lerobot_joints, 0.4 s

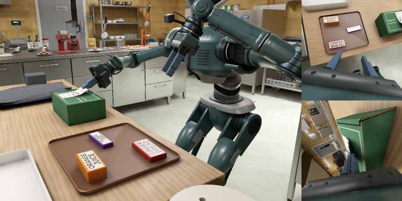R joints 52 58 -59 116 -152 43 146, 577 -197 108, 86 32 -41, -42 -2 -91, 0. L joints 86 66 -54 124 -91 92 35, 430 242 235, 47 -19 -86, -38 -93 0, 60. Torso joints 314. Base. Camera 874 903 372, -48 -83 -28, -87 50 -1
{"right_j1.pos": 52.2, "right_j2.pos": 58.3, "right_j3.pos": -59.0, "right_j4.pos": 115.6, "right_j5.pos": -151.8, "right_j6.pos": 42.6, "right_j7.pos": 146.1, "right_grip.pos": 0, "left_j1.pos": 85.8, "left_j2.pos": 66.1, "left_j3.pos": -53.9, "left_j4.pos": 124.2, "left_j5.pos": -91.1, "left_j6.pos": 92.5, "left_j7.pos": 34.6, "left_grip.pos": 55, "t1.pos": 313.8, "forward.pos": 0.0, "left.pos": 0.0, "turn_left.pos": 0.0}

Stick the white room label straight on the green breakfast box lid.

{"right_j1.pos": 51.5, "right_j2.pos": 58.8, "right_j3.pos": -58.7, "right_j4.pos": 116.6, "right_j5.pos": -152.4, "right_j6.pos": 42.8, "right_j7.pos": 146.6, "right_grip.pos": 12, "left_j1.pos": 85.8, "left_j2.pos": 66.1, "left_j3.pos": -53.9, "left_j4.pos": 124.2, "left_j5.pos": -91.1, "left_j6.pos": 92.5, "left_j7.pos": 34.6, "left_grip.pos": 55, "t1.pos": 313.8, "forward.pos": 0.2, "left.pos": -0.3, "turn_left.pos": 0.0}
